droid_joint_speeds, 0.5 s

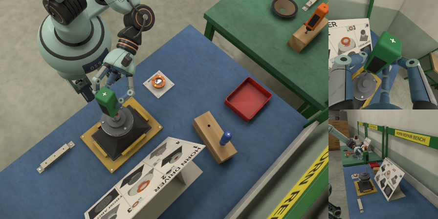R joints -9 -1 125 -83 69 -141, 422 -167 1199, 34 -87 -35, -94 -35 -3, 33, tips 0 -39 146, 11 14 142, -10 13 142. Torso joints 273. Base. Camera 769 -290 1909, -27 29 -92, 71 70 1

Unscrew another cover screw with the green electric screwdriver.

[0.12, -0.19, 0.31, -0.12, -0.10, 0.11, 0.87, 0.000, 0.000, 0.000, 0.002, -0.002, 0.000, 0.000, 0.000, 0.000, 0.000, 0.000, 0.000, 0.000]
